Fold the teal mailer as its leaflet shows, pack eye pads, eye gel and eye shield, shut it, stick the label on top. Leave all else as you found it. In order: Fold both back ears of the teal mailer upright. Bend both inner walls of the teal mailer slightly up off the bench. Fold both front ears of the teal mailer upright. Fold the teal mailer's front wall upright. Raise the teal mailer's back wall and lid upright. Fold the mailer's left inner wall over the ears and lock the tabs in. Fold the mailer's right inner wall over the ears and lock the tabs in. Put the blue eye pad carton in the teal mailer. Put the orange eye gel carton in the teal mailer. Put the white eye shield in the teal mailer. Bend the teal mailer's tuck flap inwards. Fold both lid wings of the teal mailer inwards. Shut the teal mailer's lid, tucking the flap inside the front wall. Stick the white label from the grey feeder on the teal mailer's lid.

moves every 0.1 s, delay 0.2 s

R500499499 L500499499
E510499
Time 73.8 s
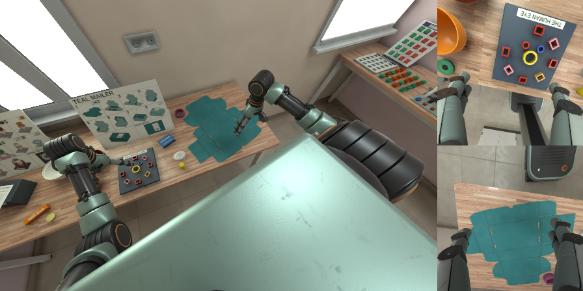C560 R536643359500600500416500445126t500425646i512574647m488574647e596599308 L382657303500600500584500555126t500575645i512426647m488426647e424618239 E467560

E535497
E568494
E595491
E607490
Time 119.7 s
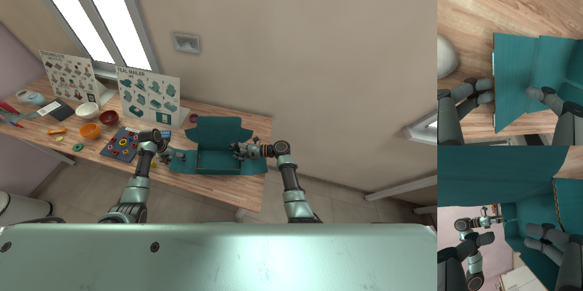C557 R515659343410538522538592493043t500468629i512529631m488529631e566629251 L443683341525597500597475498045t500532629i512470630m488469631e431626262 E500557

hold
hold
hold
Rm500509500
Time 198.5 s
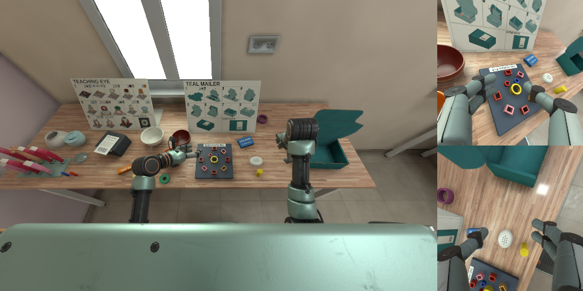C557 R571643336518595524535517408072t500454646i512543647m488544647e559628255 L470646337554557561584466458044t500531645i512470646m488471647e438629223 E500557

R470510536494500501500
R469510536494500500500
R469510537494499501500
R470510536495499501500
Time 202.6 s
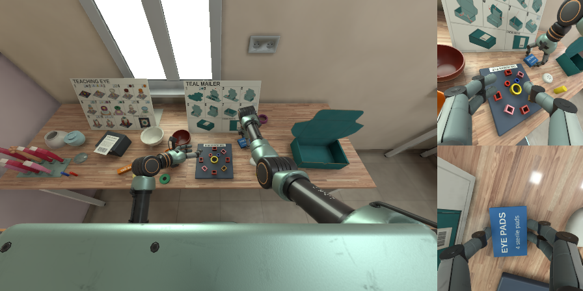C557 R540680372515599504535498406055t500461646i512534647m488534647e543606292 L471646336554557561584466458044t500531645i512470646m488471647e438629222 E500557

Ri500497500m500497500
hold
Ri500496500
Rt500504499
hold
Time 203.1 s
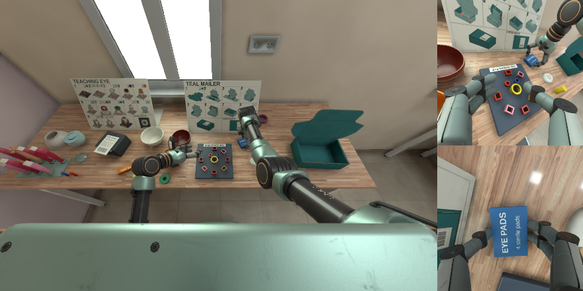C557 R540680372515599504535498406054t500463646i512535647m488535647e543606292 L471646336554557561584466458044t500531645i512470646m488471647e438629222 E500557

R500497499
R500495499
R500492499
R501487499
R500478499
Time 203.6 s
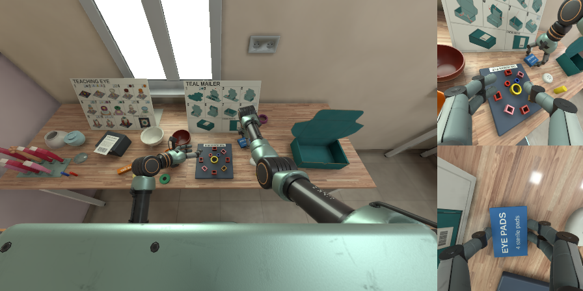C557 R540679372515599504535498406054t500463645i512534647m488535647e543606292 L471646336554557561584466458044t500531645i512470646m488471647e438629222 E500557

R500471499
R502463498500499500500
R507460494500498499500
R520465486502494499500
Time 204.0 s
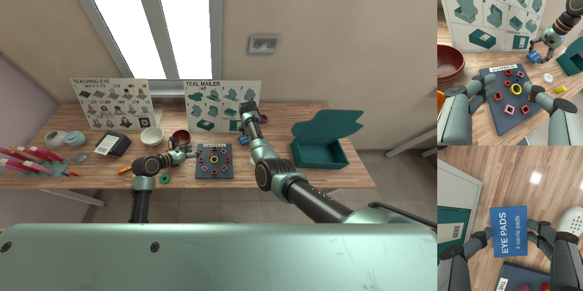C557 R540669372515599504536498407054t500463645i512534647m488534647e542608290 L471646336554557561584466458044t500531645i512470646m488471647e438629222 E500557

R533472477503489498500
R535481475502488498500
R531486478502489498500
R527489482502490498500
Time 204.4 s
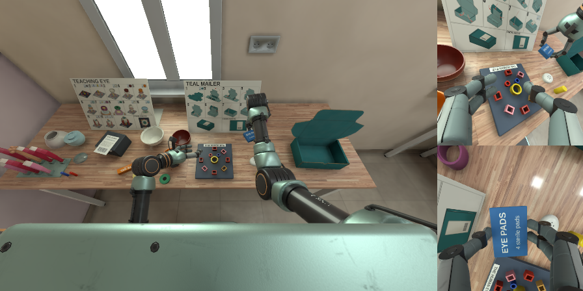C557 R550656365516598509546501411054t500463645i512534647m488534647e545616281 L471646336555557561584465458044t500531645i512470646m488471647e438629222 E500557

R525490482502491498500
R526489482502491499500
R526489482502491499500
R526489482502491498500
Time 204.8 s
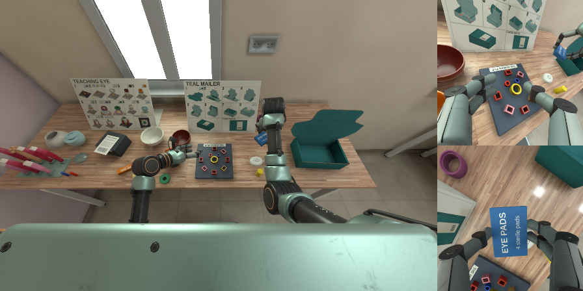C557 R561651358517598514558502419054t500463645i512534647m488534647e553621273 L471646336554557561584466458044t500531645i512470646m488471647e438629223 E500557

R525489482502491498500
R526489482502491499500
R526490482501491499500
R527489482501491499500
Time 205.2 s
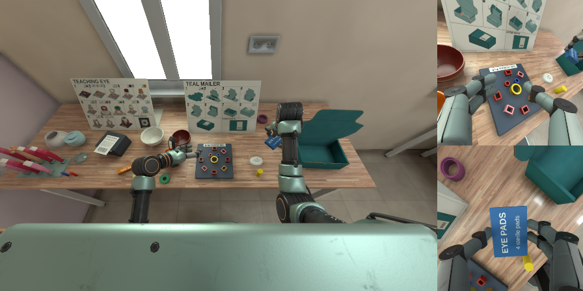C557 R572647351516597520569503428054t500463645i512534647m488534647e565625266 L471646336554557561584466458044t500531645i512470646m488471647e438629223 E500557

R526490483502491499500
R527493486501491499500
R528497490500491499500
R529498492499491500500
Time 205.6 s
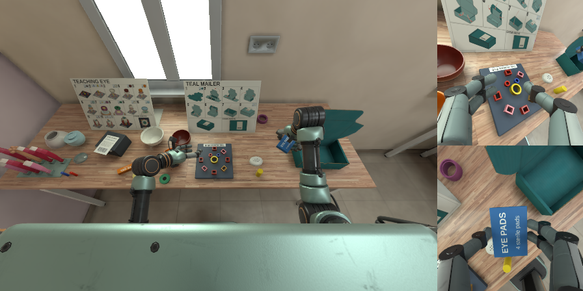C557 R583643344515596524578504438054t500463645i512534647m488534647e583623259 L471646336554557561584466458044t500531645i512470646m488471647e438629223 E500557

R529499492499491500500
R530501494498491500500
R531504496498491500500
R532505497498491500500
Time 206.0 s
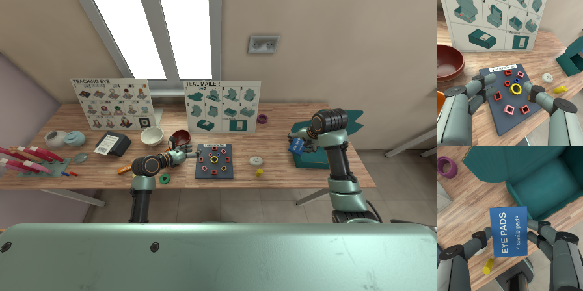C557 R595643341512596525586502449054t500463645i512534647m488534647e602615253 L470646336554557561584466458044t500531645i512470646m488471647e438629223 E500557

R532505498498490500500
R531505498498490500500
R532505498497491499500
R531505498497491499500
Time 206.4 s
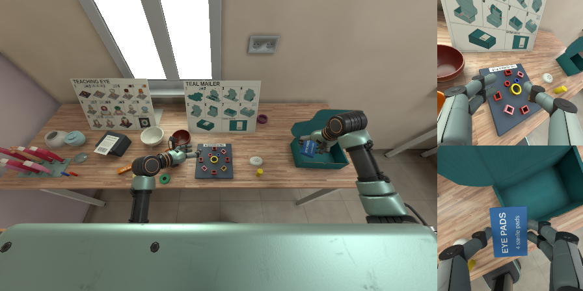C557 R609645340508597523592501461054t500463645i512534647m488534647e615605249 L470646337554557561584466458044t500531645i512470646m488471647e438629223 E500557

R531504498498491500500
R531505497498490500500
R531505498498490499500
R531505498498491499500
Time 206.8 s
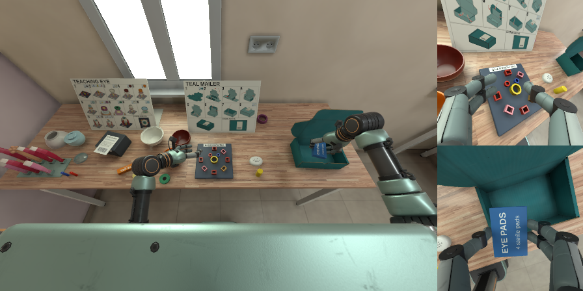C557 R622648339506598520597500474054t500463645i512534647m488534647e622598248 L470646336554557561584466458044t500531645i512470646m488471647e438629223 E500557

R530504498498491500500
R530505498497491500500
R528504498498491499500
R518502498499494499500
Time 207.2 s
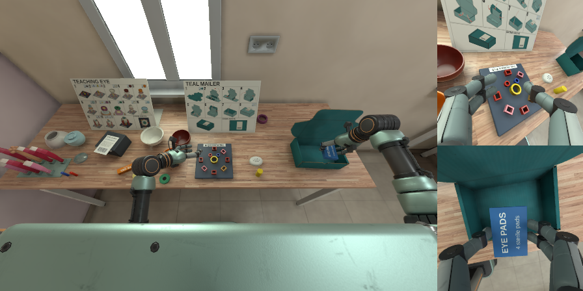C557 R635651339503598517599499488054t500463645i512534647m488534647e623595250 L470646337554557561584466458044t500531645i512470646m488471647e438629223 E500557

R506499499
R500498499
hold
hold
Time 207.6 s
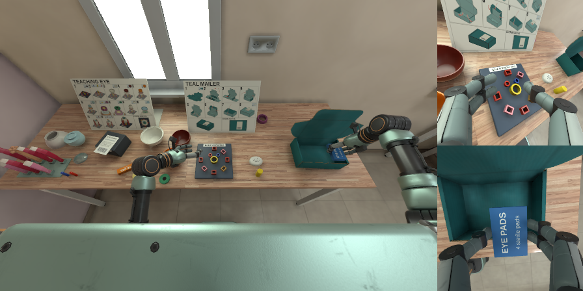C557 R642652339502599516600498495054t500463645i512534647m488534647e623594251 L470646336554557561584466458044t500531645i512470646m488471647e437629223 E500557

hold
hold
R498498498
hold
R498498499
